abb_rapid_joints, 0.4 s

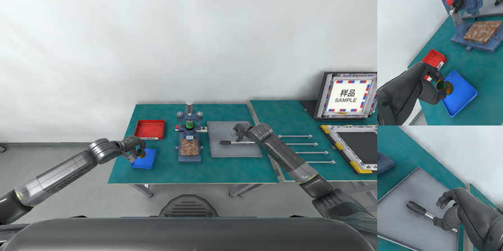R joints 15 43 -30 103 24 -62 35, 464 -282 817, 0 0 -100, 100 0 0, 30, tips 15 24 124, 23 69 125, 6 69 126, -10 40 66, -21 39 59. L joints 5 60 -33 121 33 -51 30, 364 257 835, 0 0 -100, -94 34 0, 23, tips 16 -28 124, 23 -66 125, 5 -66 125, -10 -41 57, -22 -41 52. Torso joints 359. Base. Head 0 52. Camera 68 0 1443, 61 0 -79, 0 -100 0
T_ROB_R: MoveAbsJ [15.3,43.2,-29.7,103.5,24.3,-62.1,35.5], vmax, fine, tool0;
T_ROB_R: g_MoveTo 29.8;
T_ROB_R: Set_thumb [15.0,24.4,124.4];
T_ROB_R: Set_index [23.3,69.3,125.4];
T_ROB_R: Set_middle [6.4,69.2,125.6];
T_ROB_R: Set_ring [-9.8,40.2,65.9];
T_ROB_R: Set_little [-21.1,39.5,59.4];
T_ROB_L: MoveAbsJ [5.2,60.3,-33.5,121.3,32.8,-51.5,30.5], vmax, fine, tool0;
T_ROB_L: g_MoveTo 23.2;
T_ROB_L: Set_thumb [15.6,-27.8,123.9];
T_ROB_L: Set_index [23.2,-66.3,125.1];
T_ROB_L: Set_middle [5.4,-65.6,124.5];
T_ROB_L: Set_ring [-9.6,-41.5,56.9];
T_ROB_L: Set_little [-21.8,-41.4,51.5];
Set_torso [358.8];
Set_base [0.0,0.0,0.0];
Set_head [-0.1,52.0];

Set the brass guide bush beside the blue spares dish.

T_ROB_R: MoveAbsJ [16.7,38.7,-26.4,105.0,32.6,-75.1,44.9], vmax, fine, tool0;
T_ROB_R: g_MoveTo 46.7;
T_ROB_R: Set_thumb [15.0,14.4,124.4];
T_ROB_R: Set_index [23.3,79.3,125.3];
T_ROB_R: Set_middle [6.4,79.2,125.6];
T_ROB_R: Set_ring [-9.8,40.1,65.8];
T_ROB_R: Set_little [-20.9,39.5,59.5];
T_ROB_L: MoveAbsJ [9.7,54.4,-31.8,119.9,43.4,-63.8,41.0], vmax, fine, tool0;
T_ROB_L: g_MoveTo 8.2;
T_ROB_L: Set_thumb [18.2,-53.7,114.8];
T_ROB_L: Set_index [21.4,-52.3,121.0];
T_ROB_L: Set_middle [5.4,-53.4,119.5];
T_ROB_L: Set_ring [-10.6,-42.4,55.9];
T_ROB_L: Set_little [-21.7,-42.3,50.6];
Set_base [-0.1,0.1,0.0];
